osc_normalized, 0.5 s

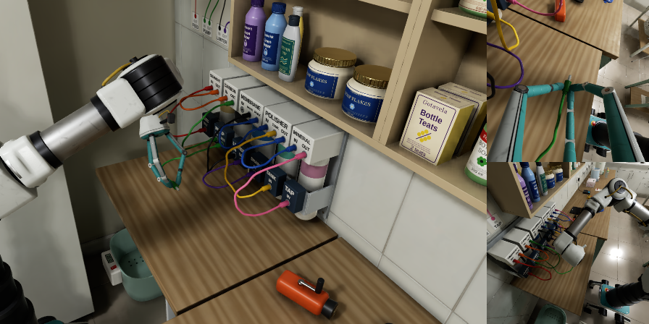R 494 -93 128, 1 -64 -77, -99 12 -11, 8, tips 0 -16 198, 7 5 197, 0 6 194. Base. Camera 126 -899 780, 51 67 -54, 82 -57 8

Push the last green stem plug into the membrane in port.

[0.075, 0.180, 0.358, 0.003, 0.001, 0.567, 0.83, 0.000, 0.000, 0.000, 0.000, 0.000, 0.000, 0.000, 0.000, 0.000, 0.000, 0.000, 0.000]
